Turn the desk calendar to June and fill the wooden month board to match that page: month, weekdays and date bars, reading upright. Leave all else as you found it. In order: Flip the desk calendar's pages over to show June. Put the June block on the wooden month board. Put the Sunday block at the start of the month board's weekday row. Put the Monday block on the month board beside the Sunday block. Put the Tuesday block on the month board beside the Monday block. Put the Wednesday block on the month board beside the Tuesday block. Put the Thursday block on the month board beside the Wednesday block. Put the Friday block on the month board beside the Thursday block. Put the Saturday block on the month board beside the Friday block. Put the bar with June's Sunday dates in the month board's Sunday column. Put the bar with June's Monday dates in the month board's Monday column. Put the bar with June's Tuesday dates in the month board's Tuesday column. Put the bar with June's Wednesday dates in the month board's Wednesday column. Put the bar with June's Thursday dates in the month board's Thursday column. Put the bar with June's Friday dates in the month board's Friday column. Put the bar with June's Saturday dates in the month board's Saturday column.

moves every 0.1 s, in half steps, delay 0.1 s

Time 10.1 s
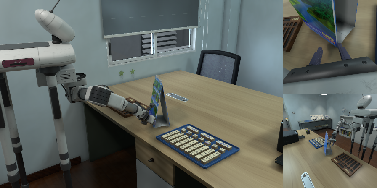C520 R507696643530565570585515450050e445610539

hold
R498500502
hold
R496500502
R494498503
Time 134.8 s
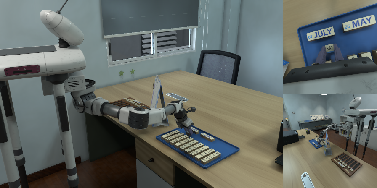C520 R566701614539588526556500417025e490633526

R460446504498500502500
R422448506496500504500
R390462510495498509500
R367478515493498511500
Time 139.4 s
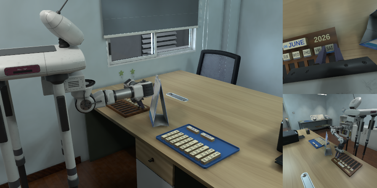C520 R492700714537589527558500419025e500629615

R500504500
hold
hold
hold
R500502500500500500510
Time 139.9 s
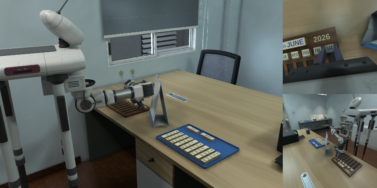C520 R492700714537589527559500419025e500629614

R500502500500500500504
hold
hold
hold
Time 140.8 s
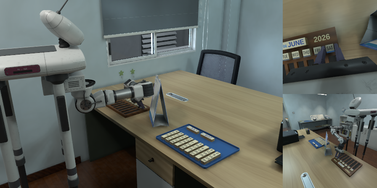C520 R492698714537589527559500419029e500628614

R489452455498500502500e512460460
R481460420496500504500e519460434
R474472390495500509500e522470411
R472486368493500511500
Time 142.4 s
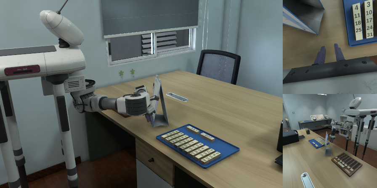C520 R511688620524595519559501420029e485618521

R606502404505500491500
R611502407507500489500
R613502413507498489500
R615502415507498487500
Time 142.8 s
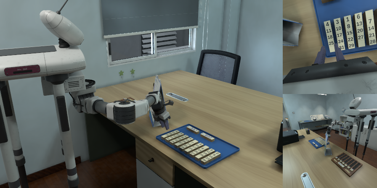C520 R534688602530593523560501420029e474622509

R614504419507500489500
R606506424507500489500
R595510433505500491500
R575518448503500494500
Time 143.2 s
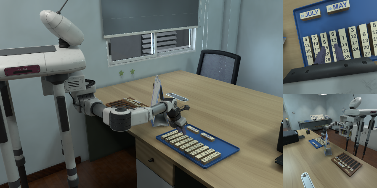C520 R556690587536589528560501420029e471628507

R556526464
R530532481
R511530493
R502520500
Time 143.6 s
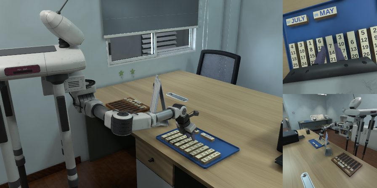C520 R563696582537589529560501420029e473632508

hold
hold
hold
hold
R500512500
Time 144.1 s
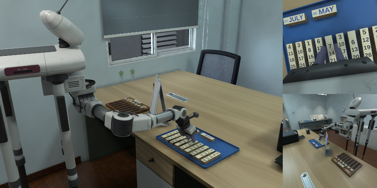C520 R564697582537588528560500420029e473633508

R500522500
R500526500
R500520500
R500514500
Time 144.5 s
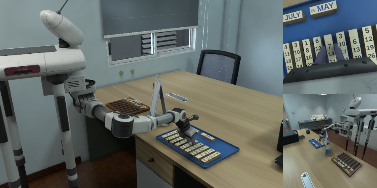C520 R564701582537588528560500420029e473635508

R500510500
R500508500
R500506500
hold
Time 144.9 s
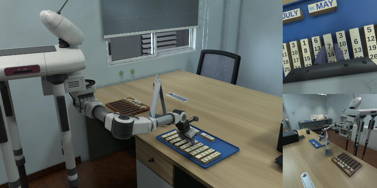C520 R564703582537588528560500420029e473636508

hold
R498500500500498500489
hold
hold
hold
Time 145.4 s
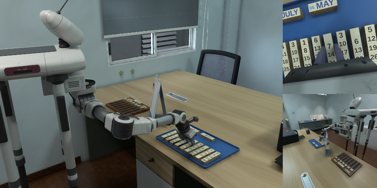C520 R563703582537588529561500421029e473636508

hold
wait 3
R500498500500500500504
R500494500
R500486500
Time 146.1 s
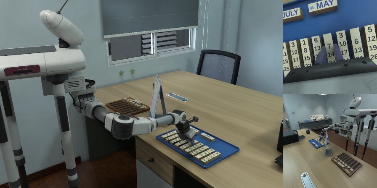C520 R563703582537588529561500421025e473636508

R498476502
R485460508
R466448518498502502500
R433450533497502506500
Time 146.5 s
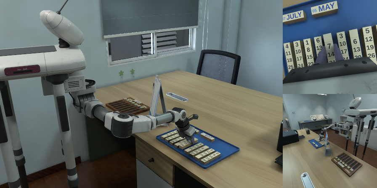C520 R561697583537588528561500421025e472631507

R405464549493500513500
R386476559490500517500
R376486562488500519500
R372492566486500520500
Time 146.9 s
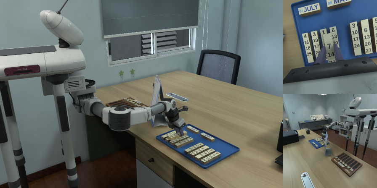C520 R542689592530593523560501420025e471622507

R373496568486500522500
R375498574486500522500
R380498578486500520500
R382498583488500517500
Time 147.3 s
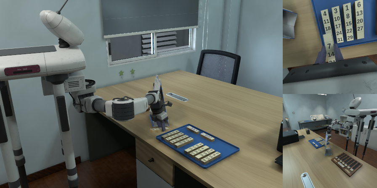C520 R516689606517598513560501420025e478614515

R387500589490500515500
R394500596493500513500
R403500603495500509500
R411500610
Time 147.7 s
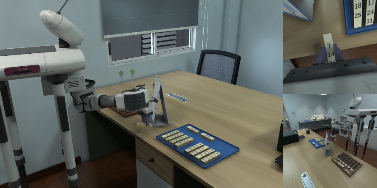C520 R493688623508599506560500420025e493611534

R420500615500500502500
R429500620504500500500
R435500626506500495500e542508648
R440500629507500491500
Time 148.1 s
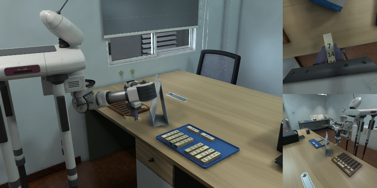C520 R477688646507600506559501420025e504611563

R444500631507500491500
R450500632509500489500
R454498634511500489500
R458498633511500487500
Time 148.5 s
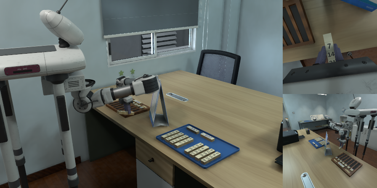C520 R465689673514598511559500420025e504612595

R460498635511500487500
R462500635510500485500
R463498637512500485500
R465498637512500485500
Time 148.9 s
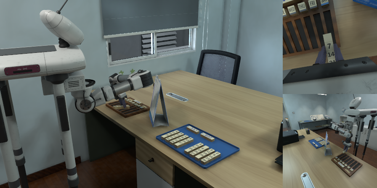C520 R457689700524596517559500419025e494613622

R467498636511500487500
R467496636511500487500
R468496634511500487500
R469496624509500489500
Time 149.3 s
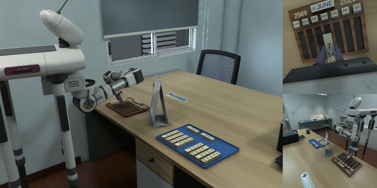C520 R448689728532592523559500419025e478616643

R474498609507500491500
R480504589505500493500
R487510568
R496520541
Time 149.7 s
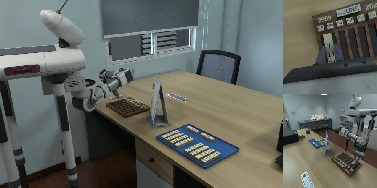C520 R442689748537589527558500419025e463621656

R502526518
R504522504
R504514500
R502506500
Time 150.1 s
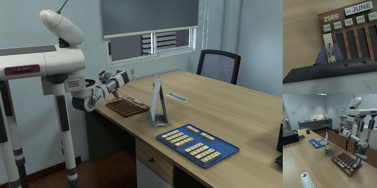C520 R442694752537589527559500419025e461624657

R502504500
R500504500
hold
R500502500
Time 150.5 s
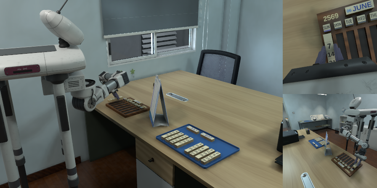C520 R442695752537589527559500419025e461624657

R500502500
hold
hold
hold
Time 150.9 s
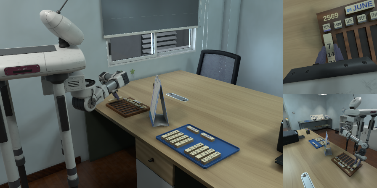C520 R442695752537589527559500419025e461624657

R502512500
R504522500
R504524500
R500516500
R500512500
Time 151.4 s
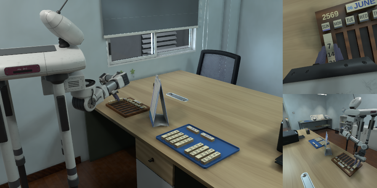C520 R442699752537589527558500419025e461627657

R500510500
R500510500
R500508500
hold
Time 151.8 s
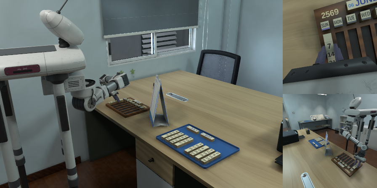C520 R442701752537589527558500419025e461628658

R500504498
hold
hold
R500500500500500500500
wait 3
R500500500500500500510
R500500500500500500504
hold
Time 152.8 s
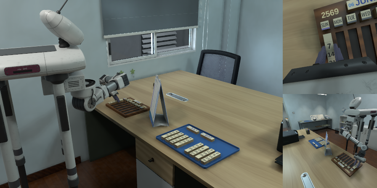C520 R442701752538588528559500419026e461627657

hold
hold
hold
hold
hold
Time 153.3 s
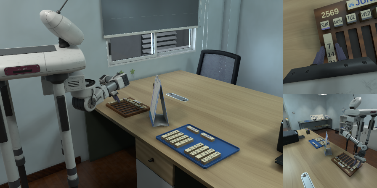C520 R442701752538588527559500419029e461627657

hold
R500490500
R500476498498500500500
R506462481
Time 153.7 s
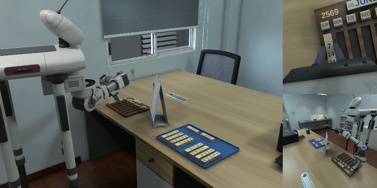C520 R442699752538589527559500419029e461626657

R514458458
R526464423496500504500
R535472396495500509500
R543482375493502511500
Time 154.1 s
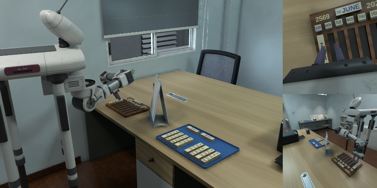C520 R447691738535590526559500419029e474619648

R544488364491502511500
R543494360489500513500
R543496360488500515500
R545498360488500515500
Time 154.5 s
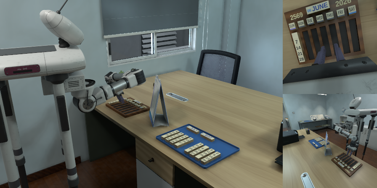C520 R456689710527594520559500419029e492614626

R545498360488500515500
R547500360488502515500
R549500362488502515500
R551500362489500513500
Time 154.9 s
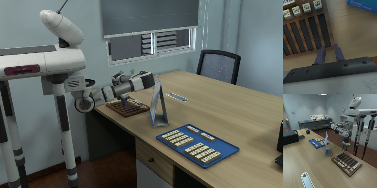C520 R466688683518598513558500419029e503612600

R551500364489500513500
R556500365491500513500
R560502367491500511500
R564502368493500509500
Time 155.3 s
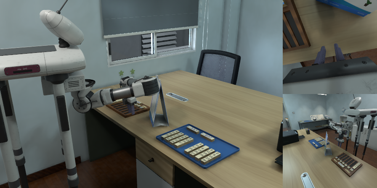C520 R478688656510599507559500419029e505612569

R568500372495500507500
R577500375
R585500380500502498500
R593500389503502494500
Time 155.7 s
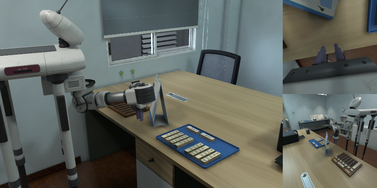C520 R493688631507600506558501419029e495612539

R602500398505500489500
R613502409508500485500
R622502418512500481500
R629502428517500474500
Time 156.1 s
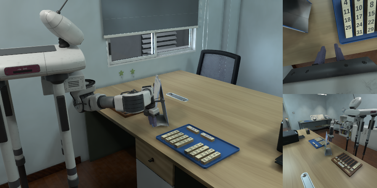C520 R516689613517598513558501419029e483614519

R632502435519500472500
R627504446517502472500
R618508455516502476500
R595516465512500483500
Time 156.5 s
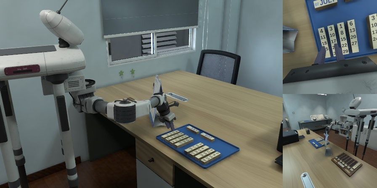C520 R542689601533591524558500418029e475622510

R572526476507500489500
R541532487503500494500
R518534496
R504522502
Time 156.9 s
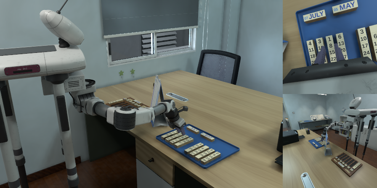C520 R552695598538588528558501419029e476628510

R500510502
hold
hold
hold
R500510500
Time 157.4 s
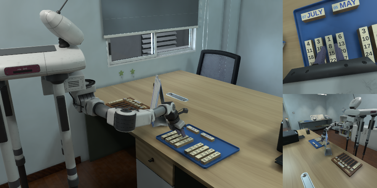C520 R552697598538588528558501419029e476629510

R500522500
R500524500
R500520500
R500516500
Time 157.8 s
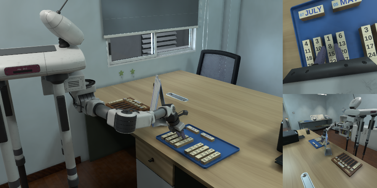C520 R552701598538588528558501419029e476631510

R500512500
R500508500
hold
R500502500
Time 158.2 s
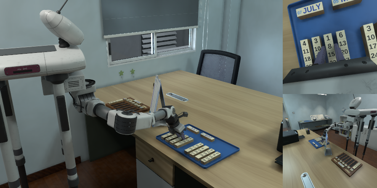C520 R552703598538588528558501419029e476632511

R500500500500500500489
hold
hold
hold
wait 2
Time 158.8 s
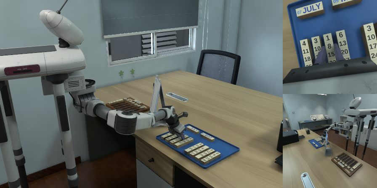C520 R552703598538588528558501419025e476632511

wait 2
R500500500500500500504
hold
R500498500
R500494500
R500486500
R498476500
